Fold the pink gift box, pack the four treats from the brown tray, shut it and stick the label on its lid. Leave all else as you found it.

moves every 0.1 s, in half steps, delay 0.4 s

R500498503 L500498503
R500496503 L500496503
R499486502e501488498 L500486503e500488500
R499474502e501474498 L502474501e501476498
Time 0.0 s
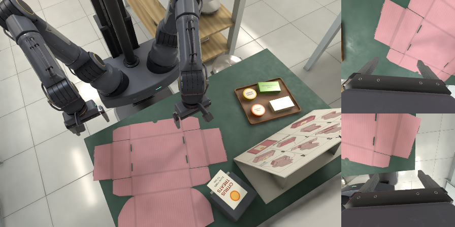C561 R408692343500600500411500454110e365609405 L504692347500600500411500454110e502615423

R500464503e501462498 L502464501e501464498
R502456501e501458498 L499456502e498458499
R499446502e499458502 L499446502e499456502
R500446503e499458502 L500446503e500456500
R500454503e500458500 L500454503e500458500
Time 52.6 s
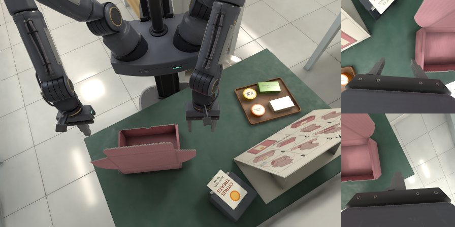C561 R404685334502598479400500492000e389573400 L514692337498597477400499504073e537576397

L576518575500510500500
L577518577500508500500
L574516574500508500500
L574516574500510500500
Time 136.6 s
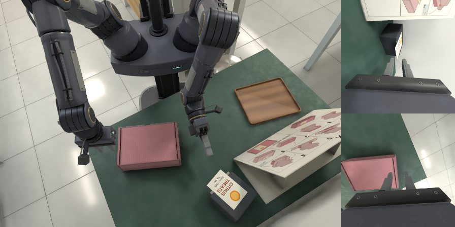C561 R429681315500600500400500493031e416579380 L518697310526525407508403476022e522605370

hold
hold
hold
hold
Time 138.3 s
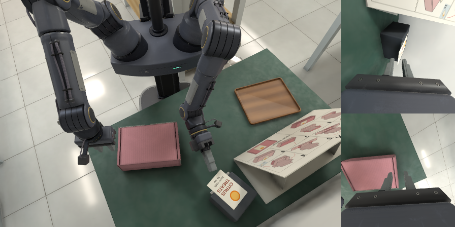C561 R429681316500600500400500493031e416579380 L521701299530525408520404481022e524613367

hold
hold
L498506506
L489500514
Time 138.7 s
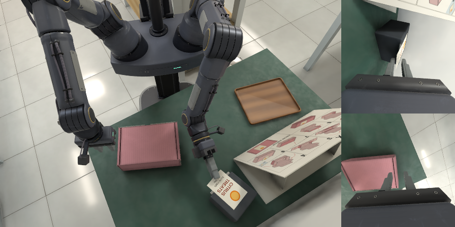C561 R429681316500600500400500493031e416579380 L522702292530525408520404481005e526614367

L479488529
L470464548
L472440554500502500500
L468430559500506500500
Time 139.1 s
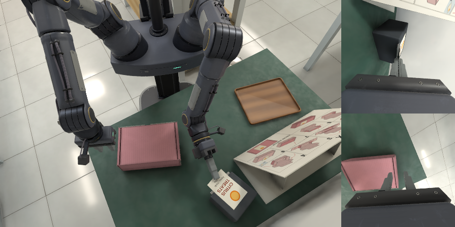C561 R429681315500600500400500493031e416579380 L523701292530523407519403482000e526614367

L457432563500514500500
L436446567500526500500
L420468569500536500500
L410482569500544500500
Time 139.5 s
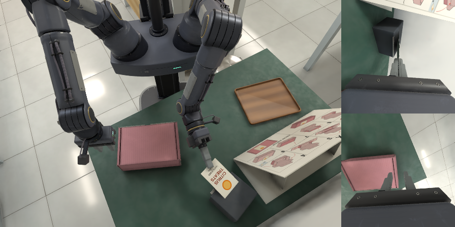C561 R429681316500600500400500493031e416579380 L516690303528524407519404481000e524603372

L405488568500546500500e481486511
L401490570500546500500e478488508
L401490570500546500500e479494507
L401496564499542502500e473500502
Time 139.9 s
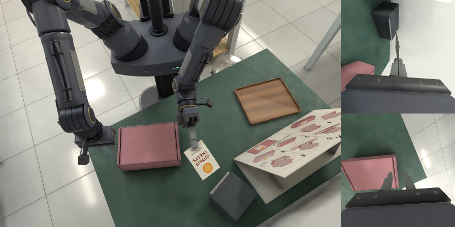C561 R429681316500600500400500493031e416579380 L502682316508525403515404477000e524595377

L397502556499536502500
L395510536500526500500
L402518517500514500500
L422520505
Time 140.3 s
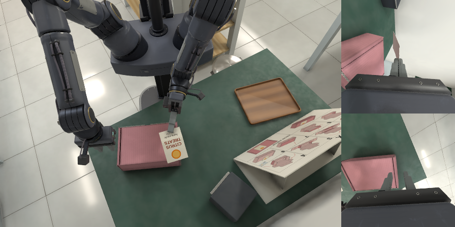C561 R429681316500600500400500493031e416579380 L479681332472525407505404473000e518592379

L448516502
L474506500
L494500501
hold
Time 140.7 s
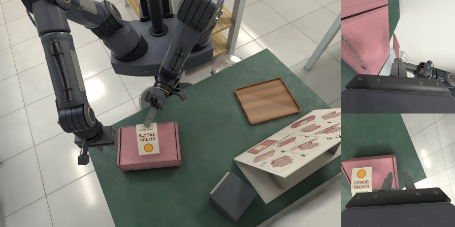C561 R429681315500600500400500493031e416579380 L458684337461525411502404472000e507597377

hold
hold
hold
L502516504
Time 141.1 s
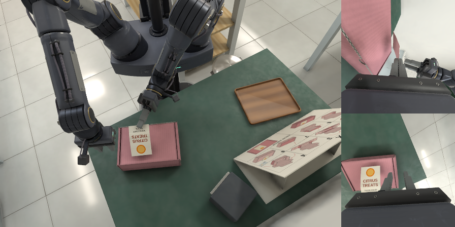C561 R429681316500600500400500493031e416579380 L455685337461524411502404472000e504598377

R506500502 L501532506e480532487
R525506504 L501536506
R551514507 L501530506
R575522509 L502526507
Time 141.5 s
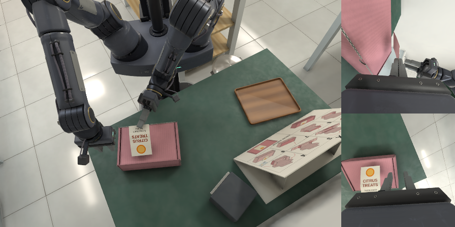C561 R429681316500600500400500493031e416579380 L455685337461524411502404473000e504598377

R591528511 L501526508
R595530512 L500526510
R588534511 L500524510
R557552509 L501514506
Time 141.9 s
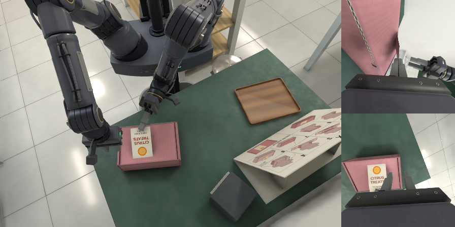C561 R438684316500600500400500493031e421580378 L455694338461525411502404472000e500606373

R519566508
R501558506 L502500501
R499536502
R502522501
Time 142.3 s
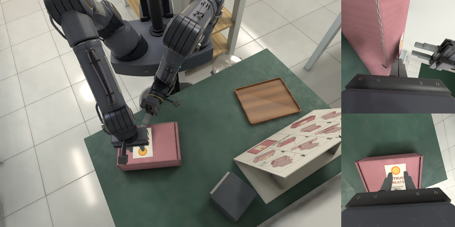C561 R455691318500600500400500493031e430583376 L454698339461524411502404472000e498611372

R502518501
R500514503
hold
hold
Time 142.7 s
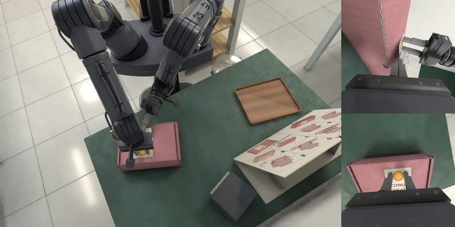C561 R456702318500600500400500493031e433588371 L454699339461524411502404472000e498612372

hold
L502494501500500500512
L502492501
L500492503
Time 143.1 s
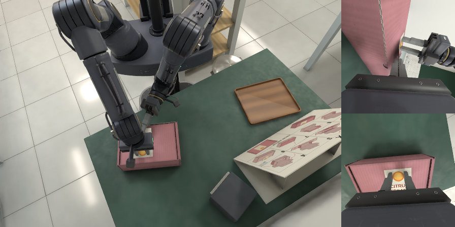C561 R456702318500600499400500493031e433589370 L454699339461524411502404472000e498612372

L501494506
L500494516
L502490527
R500512503 L510488536
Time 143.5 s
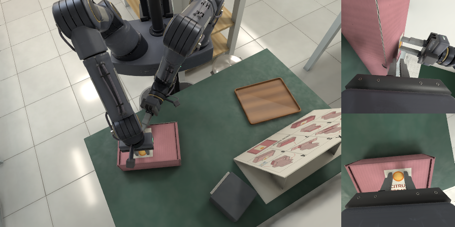C561 R456702318500600499400500493031e433589370 L454698339461525411502404472013e499611372

R500510503 L523484536501500498510
R500500503 L551482520508502496500e535464507
R501490506 L577480500515502494520e567440512
R501480508 L593480489518502494500e589428520
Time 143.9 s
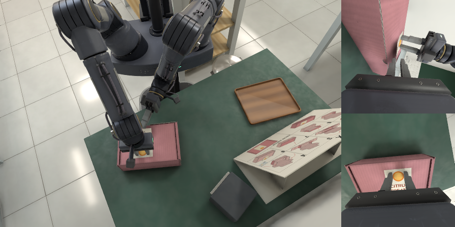C561 R456702318500600499400500493031e433589370 L455696344461525411502404472013e498610372

R500474513 L597480490519502492512e597426529
R498482522 L600482490519502492500e601430540
R498494529 L600482490518502494507e601436547
R498500532 L600486490518502494500e596442556
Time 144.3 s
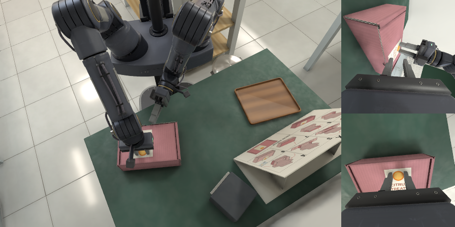C561 R456701319500600500400500493031e433589371 L467693346461532414499406465032e505603374

R498500532 L594486491516504492503e585450560
R497508526 L575488493512502494500
R498516519 L554490497509500495500
R497524513 L527496498
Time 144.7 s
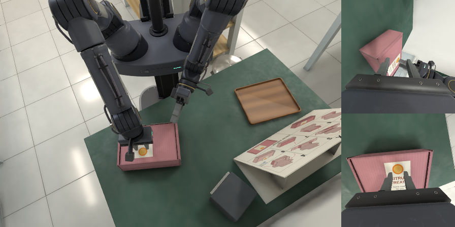C561 R456699324500600500400500493031e432584375 L491689343461548421493413451047e532585385

R499522507
R499514504
R499506504
R499494507
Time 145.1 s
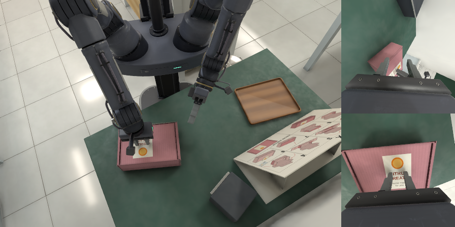C561 R455702328500600500400500493031e433584375 L504687341462554425489417445050e542579394

R499480514
R498476534
R497484552
R497502546
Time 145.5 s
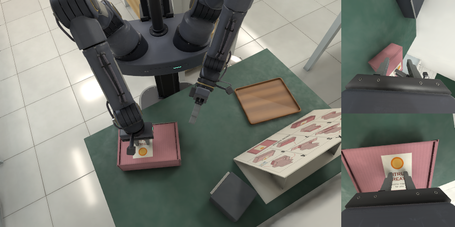C561 R455703328500600499400500493031e433584375 L504687341463554425489417445050e542579393

R496518527
R498524512
R499520504
R499512504
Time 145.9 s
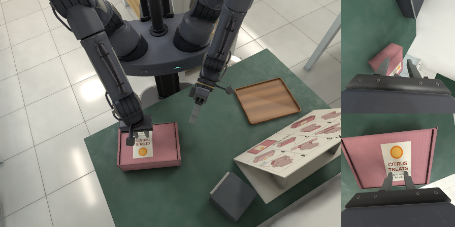C561 R455699336500600500400500493031e432580379 L504687341463554425489417445050e542579394

hold
hold
R498486503 L513490503503496500510
R495462503503500500506 L526480506503492500523
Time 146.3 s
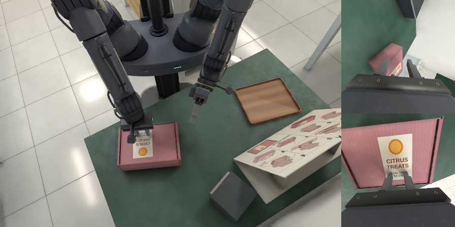C561 R455703338500600499400500493031e433580379 L504687341463554425489417445050e542579393

R481434505 L537472509504486498500
R458422508500500500519 L541470510506484499530
R433426511 L536472506506488499500
R416442512500500500518 L527482504504492498500
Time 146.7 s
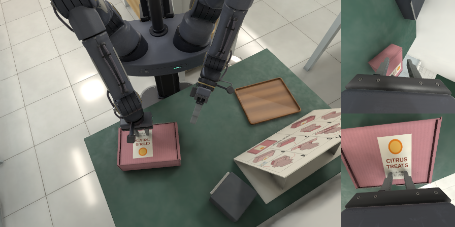C561 R454701338500600500400500493031e433580379 L506686341464555425490418444050e542578395

R410450513 L513490503501494498500
R409450512500500500512 L503496502
R413452513
R416452512502500501506
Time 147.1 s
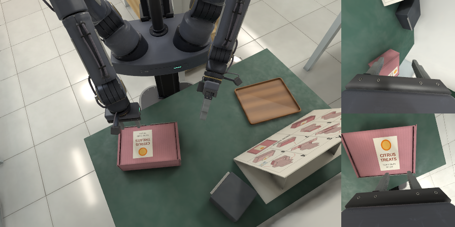C561 R442685340500600500400500493062e420570391 L514680343472558424495420440080e546571406

R436464510
R455474505
R479486504
R493496502499500502500
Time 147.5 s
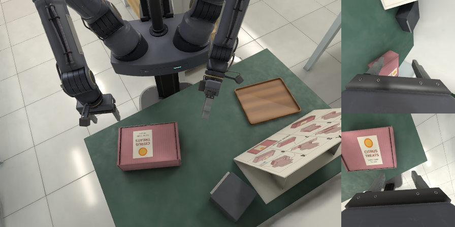C561 R425676342501600500400501493080e410567399 L514680343473559423496420440080e545571407

R500500503
hold
hold
hold
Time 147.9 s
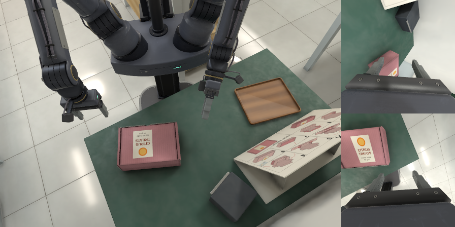C561 R417671343500600500400500493080e405565405 L514680343473559423496420440080e545571407

hold
hold
hold
hold
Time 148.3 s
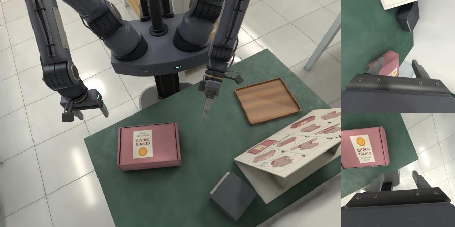C561 R417671343500600500400500493080e405565405 L514680343473559423496420440080e545571407

hold
hold
hold
hold
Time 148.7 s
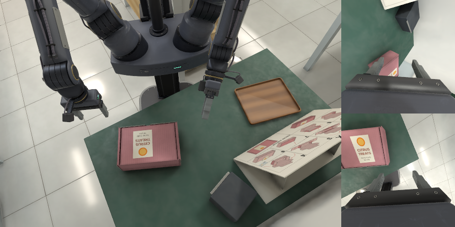C561 R417671343500600500400500493080e405565405 L514680343473559423496420440080e545571407

hold
hold
hold
hold
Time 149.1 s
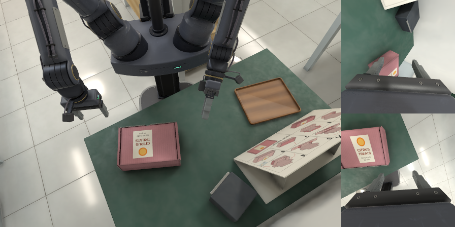C561 R417671343500600500400500493080e405565405 L514680343473559423496420440080e545571407

done
